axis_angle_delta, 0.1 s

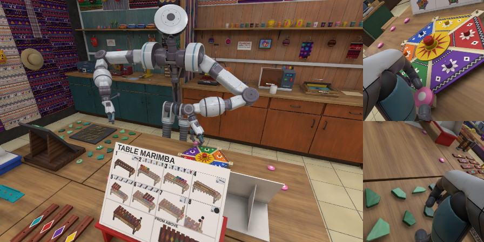R 421 -350 915, 1 0 -100, 74 67 0, 31, tips 24 22 136, 24 94 137, 9 54 93. L 345 319 828, 0 1 -100, -50 -87 -1, 20, tips 24 -30 134, 25 -84 136, 8 -55 78. Base. Camera 1439 609 1536, -85 -32 -43, -35 94 1

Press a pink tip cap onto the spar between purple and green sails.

right position: 0.0 0.0 0.0; gripper: 3.1; thumb: 0.0 0.0 0.0; index: 0.0 -0.1 -0.1; middle: 0.0 0.0 0.0
left position: 0.1 0.2 -0.1; gripper: 0.5; thumb: 0.2 -1.7 -0.6; index: 0.3 1.6 -0.7; middle: 0.0 0.0 0.0
base: 0.0 0.0 0.0
